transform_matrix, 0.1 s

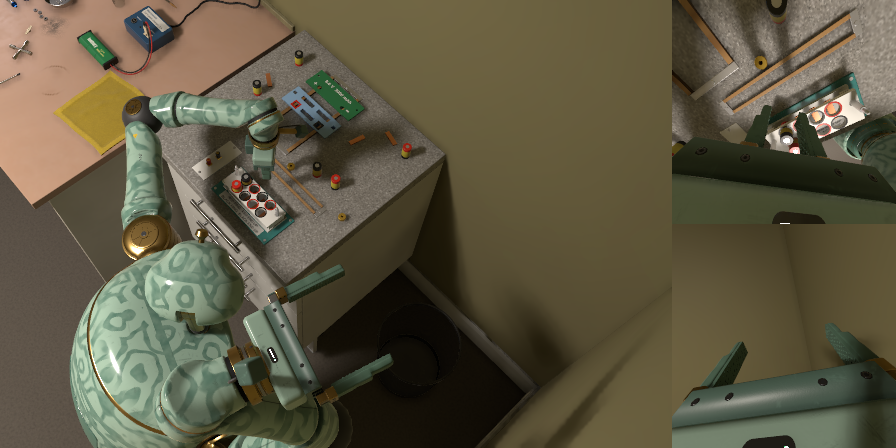R 349 -234 745, 99 3 10, 3 -100 -2, 110. L 459 385 81, 0 0 -100, -47 -89 0, 36. Base. Camera 187 -447 1508, 22 39 -89, 90 -43 4
right matrix: -0.103 0.031 0.994 0.349 -0.023 -0.999 0.029 -0.234 0.994 -0.020 0.104 0.745; gripper: 0.110
left matrix: 0.885 -0.465 0.001 0.459 -0.465 -0.885 -0.002 0.385 0.002 0.002 -1.000 0.081; gripper: 0.036
base: 0.000 0.000 0.000

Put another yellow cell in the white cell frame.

left matrix: 0.885 -0.466 0.006 0.521 -0.466 -0.885 0.001 0.374 0.005 -0.003 -1.000 0.080
